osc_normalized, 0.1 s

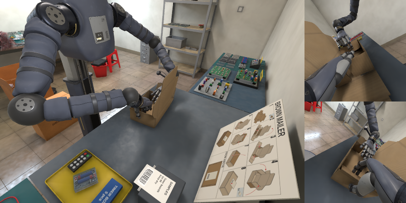R 394 -112 55, 1 9 -100, 10 99 10, 32, tips 15 22 124, 23 69 125, 6 70 124, -10 41 61, -22 40 55. L 420 94 7, -16 -36 -92, 3 93 -37, 28, tips 51 -105 74, 27 -143 97, 4 -153 102, -17 -144 98, -40 -123 85. Base. Camera 631 -656 557, -26 77 -58, 94 35 5

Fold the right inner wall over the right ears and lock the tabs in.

[0.000, -0.006, 0.000, 0.000, 0.000, 0.000, 0.80, 0.002, 0.013, -0.004, 0.001, -0.006, -0.001, 0.000, -0.007, -0.001, 0.000, 0.000, 0.000, 0.000, 0.000, 0.000, 0.000, 0.000, 0.000, 0.000, 0.000, 0.000, 0.38, -0.006, -0.006, 0.001, 0.000, 0.000, 0.000, 0.000, 0.000, 0.000, 0.000, 0.000, 0.000, 0.000, 0.000, 0.000, 0.000, 0.000, 0.000]
